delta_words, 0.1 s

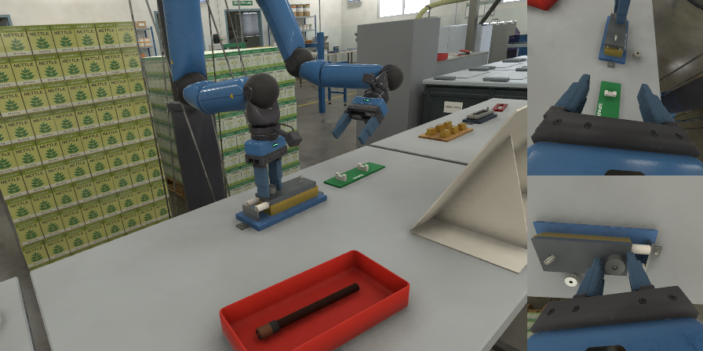R -12 322 767, 0 100 0, -60 0 -80, 39. L 215 262 957, -64 59 -50, -62 0 79, 80. Base. Camera 390, -3 35 94, 100 8 0

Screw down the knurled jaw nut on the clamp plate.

R right 0 ccw 6 open 5 B500500500
